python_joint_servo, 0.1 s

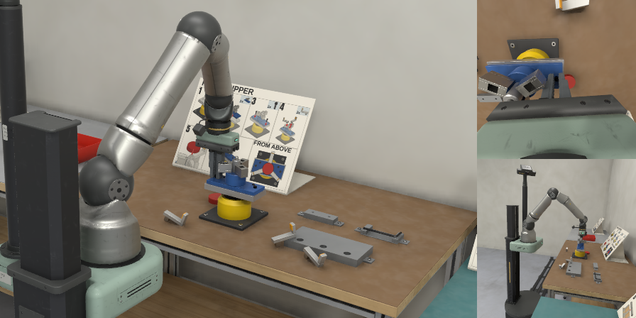R joints 19 35 34 103 -25 50 23, 548 64 963, 0 0 -100, -8 100 0, 9. Torso joints 552. Base. Camera -1106 -1050 1691, 80 50 -32, 55 -84 4
arm.servo_j([0.328, 0.617, 0.601, 1.797, -0.441, 0.869, 0.404])
arm.gripper.move(0.009)
torso.move(0.552)
base.move(0.000, 0.000, 0.000)

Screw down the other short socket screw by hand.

arm.servo_j([0.347, 0.624, 0.625, 1.796, -0.461, 0.875, 0.311])
arm.gripper.move(0.000)
